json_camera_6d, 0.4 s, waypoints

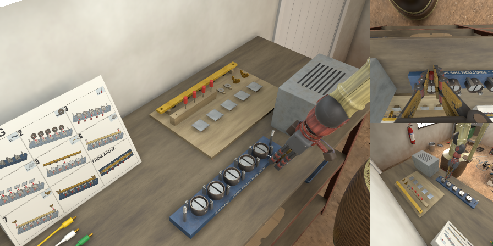R 286 114 1134, -27 51 81, -68 50 -54, 12. Base. Camera 1740, 0 -74 -67
{"arm": {"position": [0.286, 0.114, 1.134], "rotation": [0.684, 0.698, -0.212, -0.677, 0.498, -0.542], "gripper": 0.012}, "base": [0.000, 0.000, 0.000]}

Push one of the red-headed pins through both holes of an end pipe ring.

{"arm": {"position": [0.279, 0.108, 1.139], "rotation": [0.683, 0.699, -0.211, -0.677, 0.498, -0.542], "gripper": 0.007}, "base": [0.000, 0.000, 0.000]}
